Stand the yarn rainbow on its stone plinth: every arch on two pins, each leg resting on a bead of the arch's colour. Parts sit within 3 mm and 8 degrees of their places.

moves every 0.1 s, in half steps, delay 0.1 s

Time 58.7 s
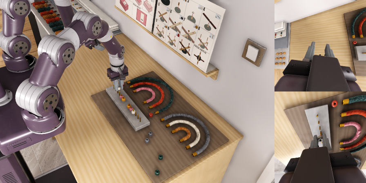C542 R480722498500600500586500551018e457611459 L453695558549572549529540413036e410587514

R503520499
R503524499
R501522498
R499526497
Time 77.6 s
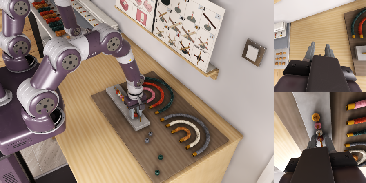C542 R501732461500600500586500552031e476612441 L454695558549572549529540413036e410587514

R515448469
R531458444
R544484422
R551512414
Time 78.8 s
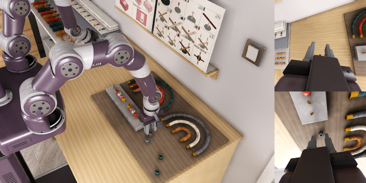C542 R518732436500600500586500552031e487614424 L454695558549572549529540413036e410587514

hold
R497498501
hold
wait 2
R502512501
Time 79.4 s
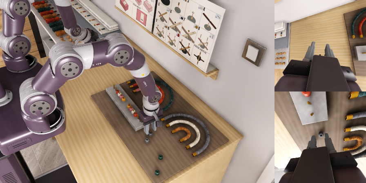C542 R518732436500600500586500552031e486614424 L454695558549572549529540413036e410587514

R504528500
R501534498
R501530498
R498516499
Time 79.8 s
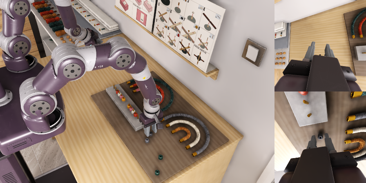C542 R519738436500600500586500552031e489620425 L454695558549572549529540413036e410587514

R498504499
R498498499
R498498499500500500482
hold
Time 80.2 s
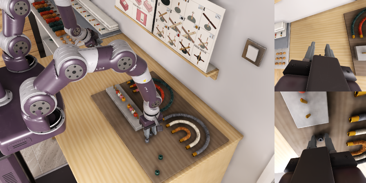C542 R519740436500600500586500552031e489621425 L453695558549572549529540413036e410587514

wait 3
R498498499500500500494
hold
hold
R498484499
R496466502
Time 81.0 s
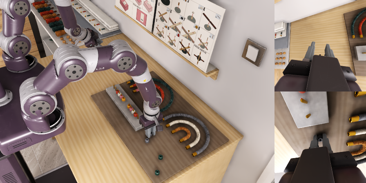C542 R519739436500600499586500552018e488619425 L454695558549572549529540413036e410587514

R487448518
R474436538
R462438557
R454448570
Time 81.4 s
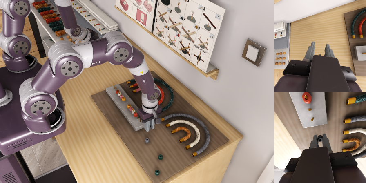C542 R515728442501600499586500552018e482609428 L454695558549572549529540413036e410587514

R449460579
R446470582
R445476584
R444482585
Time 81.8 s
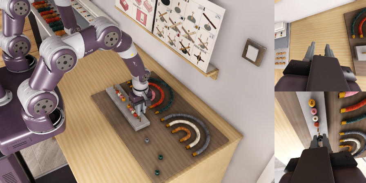C542 R504720459501600499586500552018e473604438 L454695558549572549529540413036e410587514

R444488585
R444492585
R443498587
R443502587
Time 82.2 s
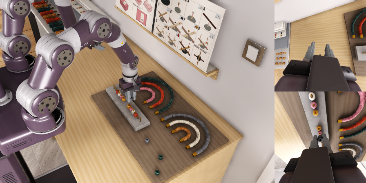C542 R493718478501600499586500552018e464605448 L453695558549572549530540413036e410587514

R443506584
R444508585
R446510582
R451512575
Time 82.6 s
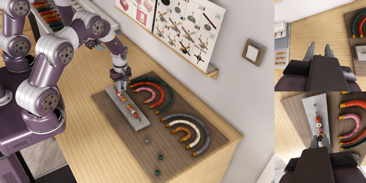C542 R481719496501600498586500552018e456611458 L453695558549572549530540413036e410587514

R462512557
R476508535
R489504514
R496500502
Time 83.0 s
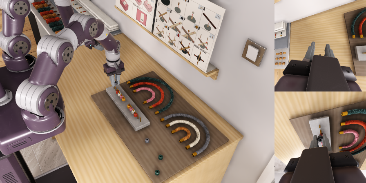C542 R474721507501600499586500552018e453615463 L453695559549572549530540413036e410587514

hold
hold
hold
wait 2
R500498496
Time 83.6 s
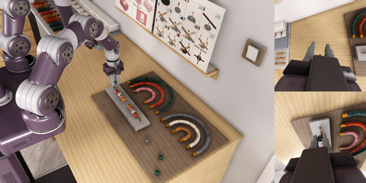C542 R474722507501600499586500552018e453615463 L453695558549572549529540413036e410587514

hold
hold
hold
R503508499
R504520500
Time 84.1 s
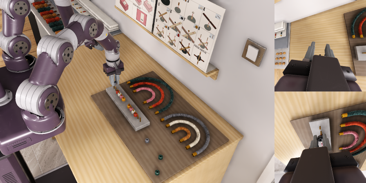C542 R474722507501600499586500552018e453616463 L453695558549572549529540413036e410587514

R504524500
R501524498
R499526497
R499528497
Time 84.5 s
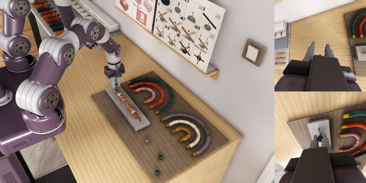C542 R475727507500600499586500552018e454621464 L453695558549572549529540413036e410587514

R501528498
R499526497
R499514497
hold
